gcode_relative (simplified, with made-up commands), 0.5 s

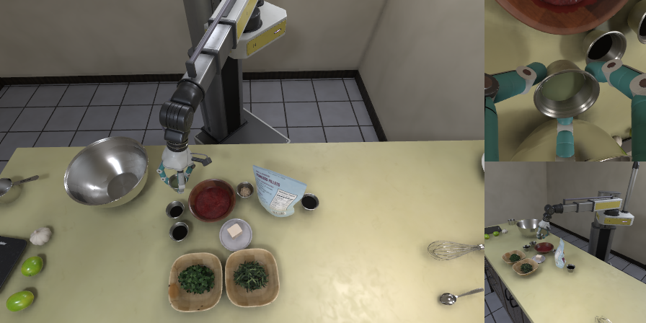R 420 -685 81, 8 -32 -94, 8 -94 33, 44, tips 0 -29 146, 26 15 146, -27 15 146. Camera 855 -802 787, -41 38 -83, 71 71 -2

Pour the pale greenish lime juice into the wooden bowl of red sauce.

G91 G1 X28.5 Y22.4 Z-7.2 A5.9 B2.5 C-15.3 S28.9
